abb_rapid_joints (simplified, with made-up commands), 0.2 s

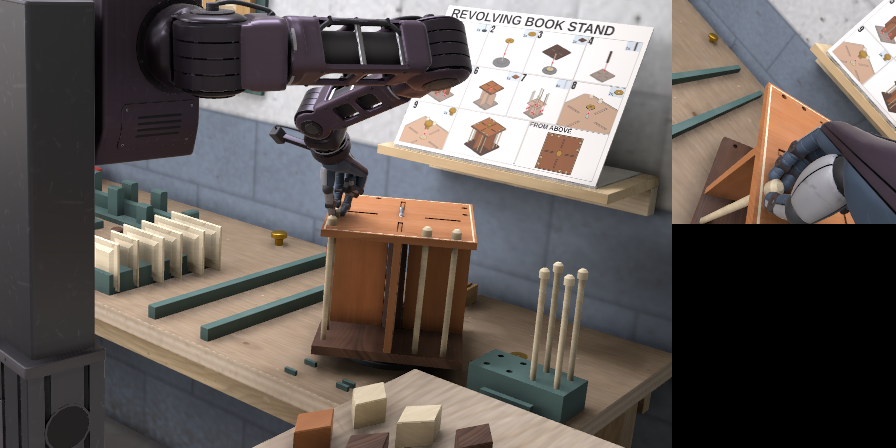R joints 93 23 -119 116 38 -62 97, 465 18 262, 1 0 -100, 95 31 1, 9, tips 13 27 104, 20 49 105, 5 48 105, -8 36 47, -18 35 42. Torso joints 785. Base. Camera -661 -1161 696, 67 70 -27, 73 -68 6
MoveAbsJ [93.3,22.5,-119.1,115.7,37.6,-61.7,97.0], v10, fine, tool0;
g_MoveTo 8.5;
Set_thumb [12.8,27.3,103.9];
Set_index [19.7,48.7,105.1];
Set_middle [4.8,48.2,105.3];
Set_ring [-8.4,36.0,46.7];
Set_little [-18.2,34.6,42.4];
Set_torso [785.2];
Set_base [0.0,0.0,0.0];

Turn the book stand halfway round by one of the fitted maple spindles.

MoveAbsJ [94.4,29.5,-121.7,121.1,34.6,-60.5,96.6], v200, fine, tool0;
g_MoveTo 0.0;
Set_thumb [12.8,36.9,101.0];
Set_index [18.5,42.7,103.1];
Set_middle [4.7,43.3,103.2];
Set_ring [-8.5,36.2,46.3];
Set_little [-17.6,33.9,43.1];
Set_torso [786.4];
Set_base [0.0,-0.2,0.0];
